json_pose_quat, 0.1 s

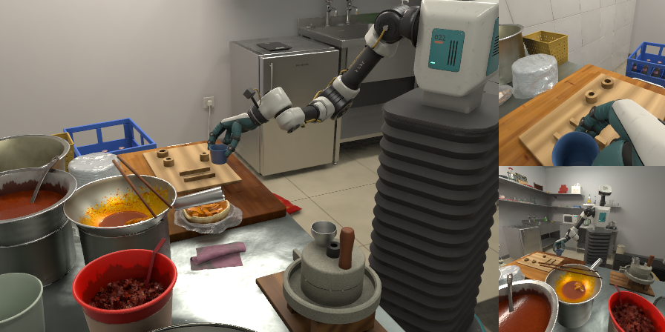R 458 -495 136, 64 -3 -77, -4 -100 1, 50, tips 15 12 124, 24 78 125, 7 77 126, -10 41 58, -22 41 52. Base. Camera 1449 507 719, -68 -61 -41, -66 75 -1
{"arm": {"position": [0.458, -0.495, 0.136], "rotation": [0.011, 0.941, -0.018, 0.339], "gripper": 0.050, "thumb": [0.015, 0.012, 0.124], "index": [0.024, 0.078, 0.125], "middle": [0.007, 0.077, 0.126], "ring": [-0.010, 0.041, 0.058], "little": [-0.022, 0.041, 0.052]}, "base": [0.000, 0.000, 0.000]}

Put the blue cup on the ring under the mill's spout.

{"arm": {"position": [0.484, -0.444, 0.139], "rotation": [-0.020, 0.939, 0.059, 0.338], "gripper": 0.036, "thumb": [0.015, 0.021, 0.124], "index": [0.023, 0.075, 0.125], "middle": [0.006, 0.073, 0.125], "little": [-0.021, 0.041, 0.052]}}
